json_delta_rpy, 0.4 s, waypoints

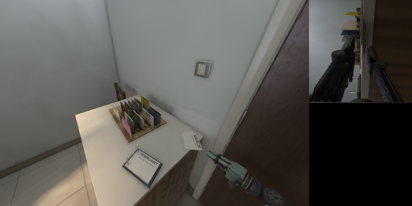R 657 -225 4, 64 77 1, 1 0 -100, 18. Base. Camera 245 18 552, 85 17 -50, 20 -98 0

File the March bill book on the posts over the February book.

{"arm": {"position": {"x": 34.4, "y": 45.6, "z": -3.1}, "rotation": {"roll": -0.1, "pitch": 0.5, "yaw": 0.1}}}
